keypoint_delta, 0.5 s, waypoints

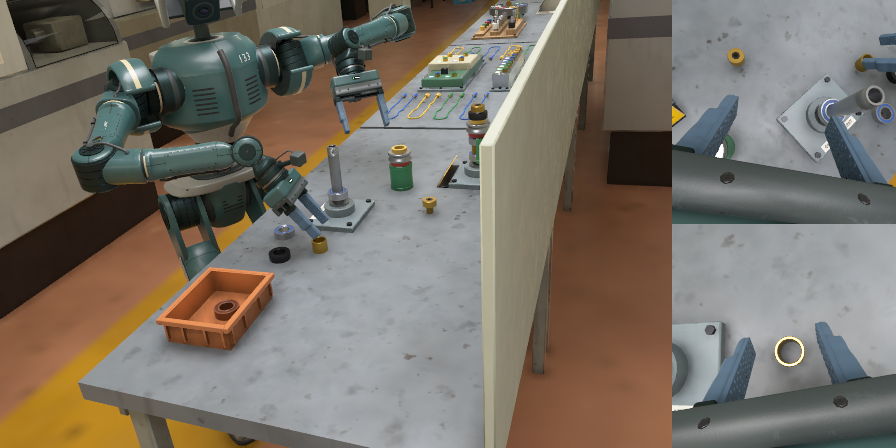R -101 555 1165, 59 80 -14, -23 0 -97, 59. L 22 422 1394, 16 79 -60, -97 1 -24, 84. Base. Camera 617, -5 43 90, 99 11 0

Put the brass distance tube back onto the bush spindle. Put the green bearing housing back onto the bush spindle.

R500500500500500500499500500 L563550564530501492519500525 B500500500
